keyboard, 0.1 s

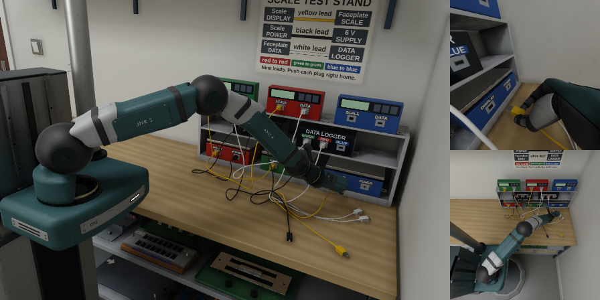R 402 518 990, 29 66 69, 91 3 -42, 3, tips 16 34 124, 15 60 126, 7 45 63. Base. Camera 584, 2 37 93, 100 -5 0

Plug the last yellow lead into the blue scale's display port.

> d3 f1 w9 x3
